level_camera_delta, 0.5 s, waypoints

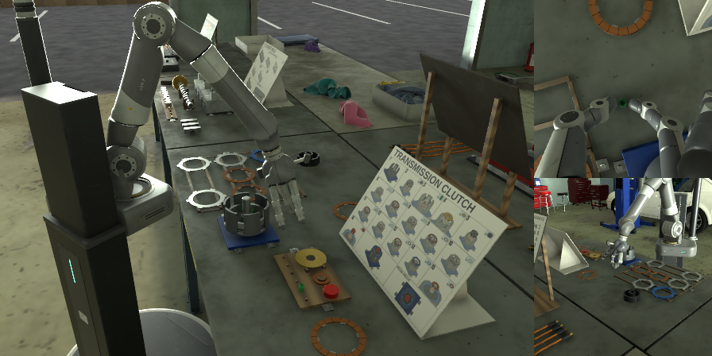R 81 721 1242, 34 94 -1, -4 0 -100, 20, tips 0 -23 176, 30 124 157, 0 20 178, -30 125 157. Base. Camera 1601, 0 45 89, 100 0 0

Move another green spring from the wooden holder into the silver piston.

R500500500500500500489t500505500i500501500m500494500r500501500 B500500500
